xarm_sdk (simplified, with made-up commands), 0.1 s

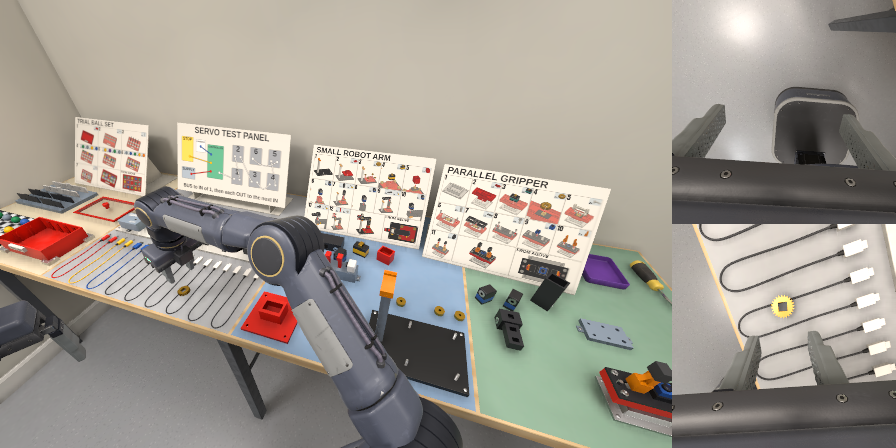R 668 -15 103, 23 11 -97, 39 -92 -1, 44. L 476 214 185, 0 0 -100, 0 -100 0, 110. Base. Head -36 37. Camera 43 -51 620, 64 -48 -60, -59 -80 0
right.set_servo_cartesian([668.2, -15.0, 102.7, -179.6, -14.8, 22.7])
right.set_gripper_position(343)
left.set_servo_cartesian([475.7, 214.0, 184.7, -180.0, 0.1, 0.0])
left.set_gripper_position(850)
base.move(0.0, 0.0, 0.0)
head.move(-36.5, 37.0)

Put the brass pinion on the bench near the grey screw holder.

right.set_servo_cartesian([686.4, -4.8, 73.7, -179.8, -15.5, 23.3])
left.set_servo_cartesian([475.7, 213.8, 184.7, -180.0, 0.1, 0.0])
